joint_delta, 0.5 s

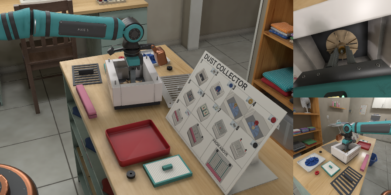R joints 26 12 89 0 79 7, 707 -315 66, 0 0 -100, 54 84 0, 23. Camera -144 -1240 775, 60 59 -54, 70 -71 1

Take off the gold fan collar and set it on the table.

R500496438500565500477
